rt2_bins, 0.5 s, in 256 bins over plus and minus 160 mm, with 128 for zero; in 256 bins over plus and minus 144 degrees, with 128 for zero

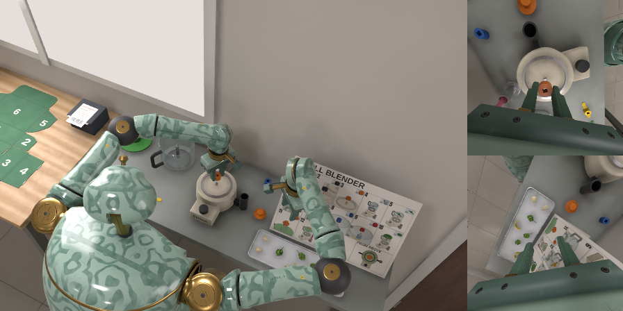R 463 -342 199, 0 0 -100, 71 70 0, 48. L 521 -59 139, 0 0 -100, -87 49 0, 26. Base. Camera -243 -409 1318, 58 22 -78, 42 -91 5

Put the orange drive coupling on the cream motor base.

0 128 128 128 128 128 128 144 127 130 102 127 128 128 217 128 128 128
